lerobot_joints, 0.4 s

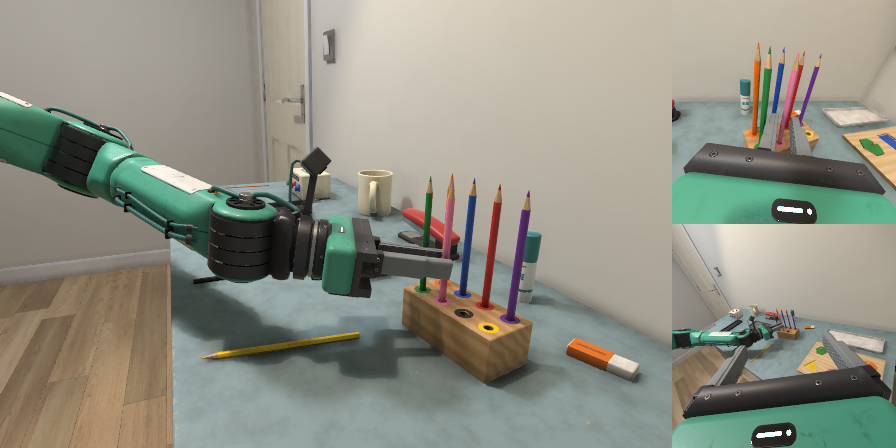R joints 17 37 42 114 -86 91 -25, 507 -474 1104, 73 65 -22, 65 -76 -7, 110. L joints 62 4 -82 68 -23 -42 -90, 802 -139 875, 93 -35 -13, -36 -93 0, 18. Torso joints 574. Camera 552 -484 1050, 34 89 -30, 93 -36 0
{"right_j1.pos": 17.2, "right_j2.pos": 37.4, "right_j3.pos": 41.6, "right_j4.pos": 113.8, "right_j5.pos": -86.0, "right_j6.pos": 90.7, "right_j7.pos": -24.5, "right_grip.pos": 100, "left_j1.pos": 62.0, "left_j2.pos": 3.8, "left_j3.pos": -82.0, "left_j4.pos": 67.6, "left_j5.pos": -23.2, "left_j6.pos": -42.0, "left_j7.pos": -90.1, "left_grip.pos": 16, "t1.pos": 574.1}

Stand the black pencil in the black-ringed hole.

{"right_j1.pos": 17.2, "right_j2.pos": 37.4, "right_j3.pos": 41.6, "right_j4.pos": 113.9, "right_j5.pos": -86.0, "right_j6.pos": 90.7, "right_j7.pos": -24.5, "right_grip.pos": 100, "left_j1.pos": 61.5, "left_j2.pos": 7.0, "left_j3.pos": -82.4, "left_j4.pos": 74.8, "left_j5.pos": -21.0, "left_j6.pos": -45.8, "left_j7.pos": -92.2, "left_grip.pos": 16, "t1.pos": 574.2}
